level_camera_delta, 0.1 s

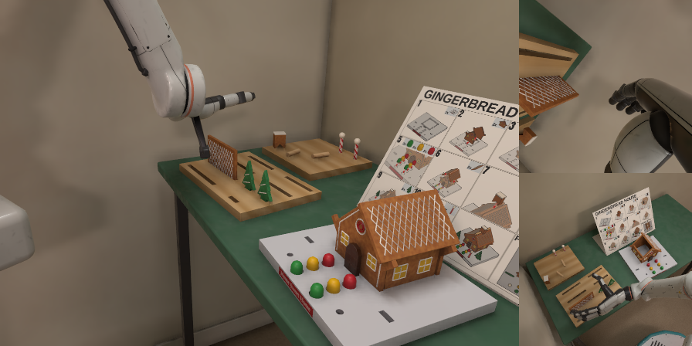R -95 197 938, 55 8 83, -82 26 52, 136, tips 21 -27 168, 30 161 169, 6 161 171, -18 162 165, -40 159 138. Base. Camera 1181, 1 37 93, 100 -3 0

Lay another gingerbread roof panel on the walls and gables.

R506523514504519514500t499500500i500500501m500500500r500500500l500500500 B500500500
